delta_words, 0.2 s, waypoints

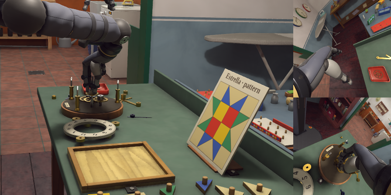R -152 342 1254, -1 100 3, -63 -3 78, 10, tips 15 33 124, 24 57 126, 6 58 125, -10 43 56, -22 42 51. L -175 120 1622, 0 100 0, -83 0 -56, 96, tips 15 12 123, 21 -106 124, 4 -106 125, -13 -107 122, -28 -104 102. Base. Camera 1230, 1 28 96, 100 -5 0

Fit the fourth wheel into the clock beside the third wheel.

R down 5 close 10t503514496i498493498m500493497r500500500l500500501 B500500500
